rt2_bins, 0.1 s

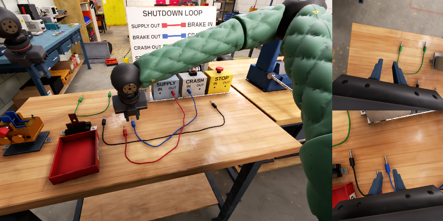R 646 -48 57, 34 -1 -94, -1 -100 1, 28. L 879 271 181, 32 -6 -95, -17 -98 0, 27. Camera 147 -25 441, 77 -25 -59, -31 -95 0

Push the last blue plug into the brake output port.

0 129 128 125 128 128 128 190 128 128 128 128 128 128 192
